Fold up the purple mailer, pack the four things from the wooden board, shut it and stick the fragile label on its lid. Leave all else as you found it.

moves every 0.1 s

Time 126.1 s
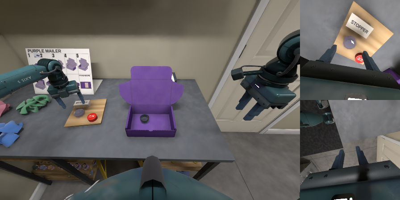C543 R578570314500600499502501600036e629523260 L398604360501600499591500540080e382542287 E501543

L500509500
hold
hold
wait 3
L499499500
hold
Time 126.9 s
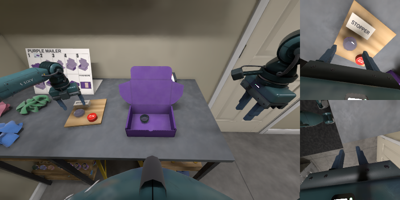C543 R578570314500600499502501600036e629523260 L398606360501600499592500540080e382543287 E501543

hold
hold
L500516499500500501494
L500530498
L500532498500500500500
L500525499
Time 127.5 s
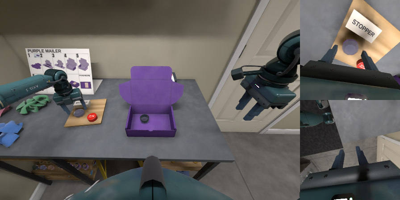C543 R578570314500600499502501600036e629523260 L398616359500600499591501540074e383546287 E501543

L500518500
L500512500
L500506500
hold
hold
L500501500500500500474
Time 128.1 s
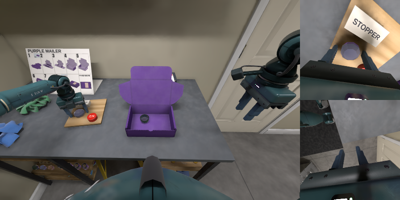C543 R578570314500600499502501600036e629523260 L398621359500600499591500540073e384548287 E501543

hold
hold
hold
hold
hold
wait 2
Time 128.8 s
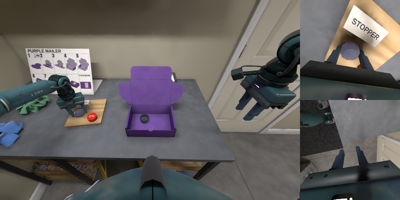C543 R578570314500600499502501600036e629523260 L398621359500600500592500540055e384548287 E501543

L498494499
L500484499
L509470499
L520462496
L533467492500504500500
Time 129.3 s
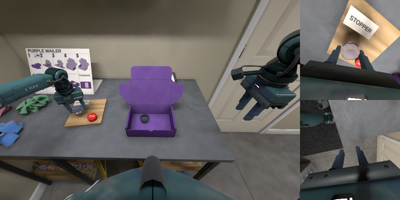C543 R578570314500600499502501600036e629523260 L402610358500600500591500540055e382544286 E501543

L544478489500509500500e501490503
L550485487499514500500
L551488487499517499500
L550490487500519499500
L551491487500520499500
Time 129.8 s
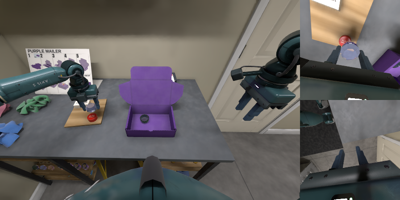C543 R578571314500600499502501600036e629523260 L428602351500600500599500515055e385542289 E501543

L551492487500519499500
L551493487500519500500
L551494487499519500500
L551496487499519499500e525497521
L552498487500519499500
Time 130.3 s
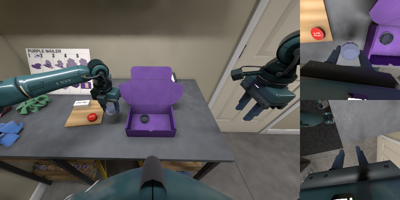C543 R578570314500600499502501600036e629523260 L456598344500600499598500478055e395541299 E501543

L551499487500519500500
L550502487500519500500
L549508488500518499500
L544519489500511499500
L536530490
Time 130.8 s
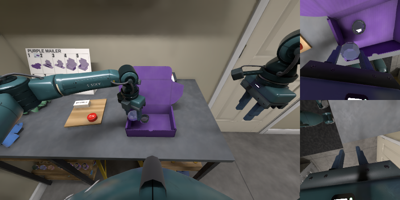C543 R578570314500600499502501600036e629523260 L483602337500600499586499449055e413544309 E501543

L520542494
L507547498
L500537499
L499521500
L500511500
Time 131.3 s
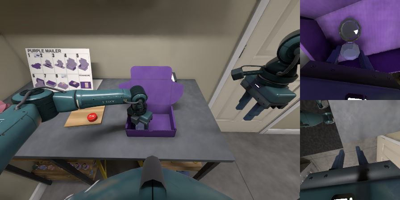C543 R578570314500600499502501600036e629523260 L488622335500600499586499449055e419554309 E501543

L500507500
hold
hold
hold
L500501500500500500515
L500501500500500500513
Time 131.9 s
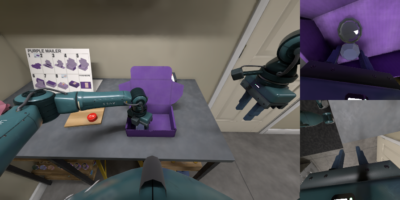C543 R578570314500600499502501600036e629523260 L488623335500600499586500449056e419554309 E501543

hold
hold
L499495500
L499485500
L500470500
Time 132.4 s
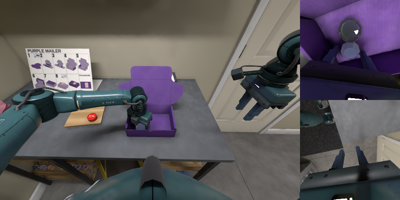C543 R578570314500600499502501600036e629523260 L488621335500600499586500449068e418553309 E501543

L501458501
L495455502500500500496
L486458503
L473469504499502501500
L460483507499506501500
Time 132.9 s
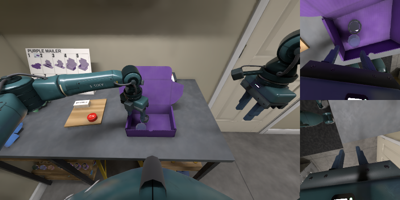C543 R578570314500600499502501600036e629523260 L484600336500600500586500448064e412543309 E501543

L451492509499511502500
L449497509499516503500e470491484
L449499510499518503500
L450500511499518503500
L450501513498519503500
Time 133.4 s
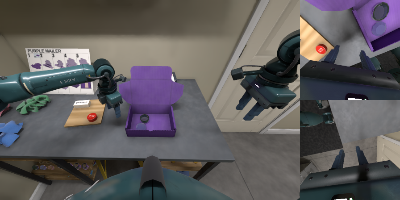C543 R578570314500600499502501600036e629523260 L455597342495600499567503426064e395539299 E501543

L450502516498519503500
L452502518498519503500
L452501521498519504500
L454501524498519504500
L455502526498519503500
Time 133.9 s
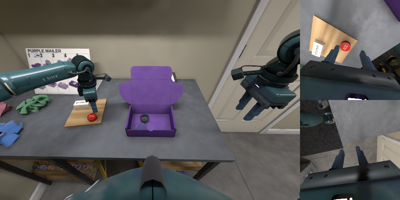C543 R578570314500600499502501600036e629523260 L428598353488599498536502407064e389538294 E501543

L456502528497519503500
L457502530497519503500
L459503532498515502500
L460505532
L463511530500502501500
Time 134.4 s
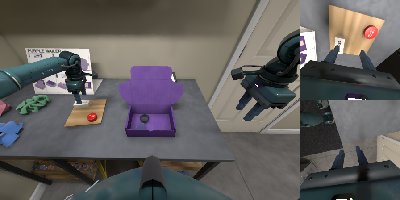C543 R578570314500600499502501600036e629523260 L405599369484599497510499401064e393538298 E501543

L469519526
L480519518
L491511508
hold
hold
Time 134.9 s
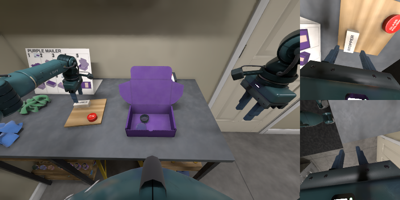C543 R578570314500600499502501600036e629523260 L395606377483599497509499400064e402542303 E501543

hold
hold
hold
L501500501
hold
hold
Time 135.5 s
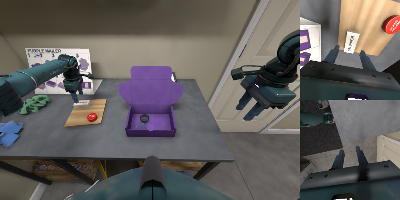C543 R578570314500600499502501600036e629523260 L395606377483599497509499400064e402542304 E501543

hold
L497516500500499500494
L494531500
L495532500500499500500
L498524500
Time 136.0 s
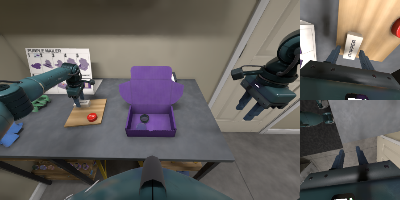C543 R578570314500600499502501600036e629523260 L394617377483599497511499401058e405547304 E501543

L500518500
L500512500
L500506500
hold
hold
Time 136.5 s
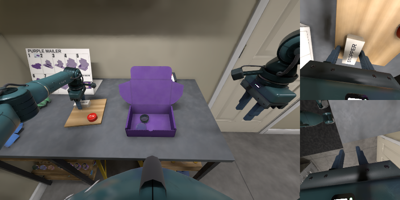C543 R578570314500600500502500600036e629523260 L394621377483599498511499401058e407550305 E501543

L500503500500500500474
hold
hold
hold
hold
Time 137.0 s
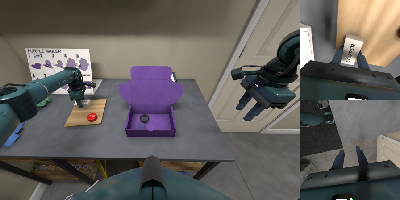C543 R578570314500600499502501600036e629523260 L394621378483599499511501401039e407550305 E501543

hold
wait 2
L499495497
L500485497
L505469497
L514459492
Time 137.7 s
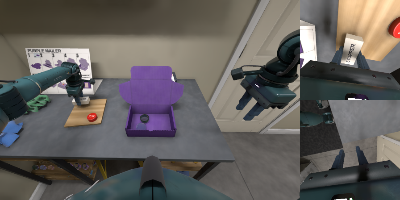C543 R578570314500600499502501600036e629523260 L395612376483599498511500401039e403546303 E501543

L526464484499500500500
L536474478
L542481475e485488489
L544483473500501500500e489487493
L545486473499502500500e493491494
